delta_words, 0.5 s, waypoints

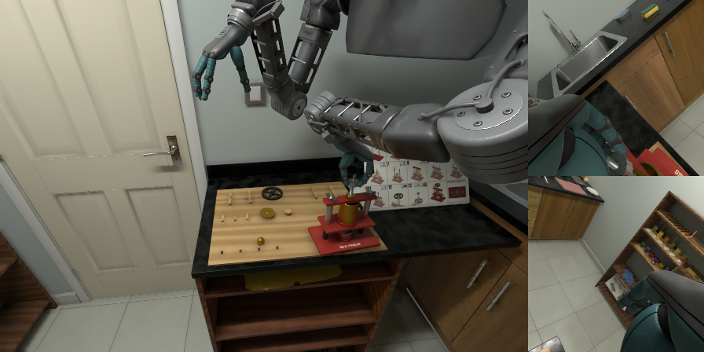R -93 124 603, 0 100 0, -81 0 -58, 96, tips 15 -12 123, 21 106 124, 4 106 125, -13 107 122. L 246 372 584, -1 100 0, -100 -1 6, 19, tips 16 -30 124, 23 -63 125, 5 -64 125, -10 -42 57. Base. Camera 1465, -1 51 86, 100 2 0

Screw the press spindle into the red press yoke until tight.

R right 0 tipaway 0 L away 1 cw 69 tipright 1 close 17t499471489i498514495m500512495r499499499 B500500500
